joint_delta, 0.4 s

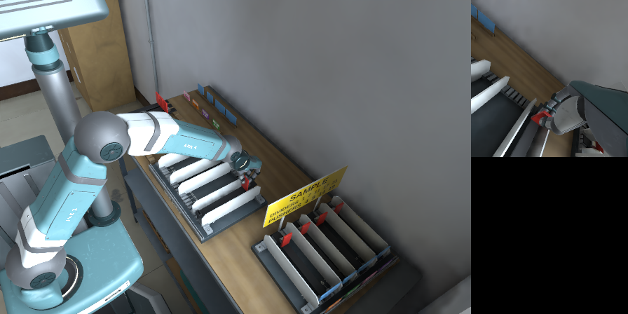R joints -90 31 96 19 3, 42 612 122, -3 -6 -100, 4 100 -6, 1, tips 15 37 124, 24 53 125, 6 54 124. Torso joints 589. Base. Camera 554 125 948, -53 45 -72, 58 81 7

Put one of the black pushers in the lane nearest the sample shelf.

R499508505488501499t501515494i498494497m499493496 B500500500
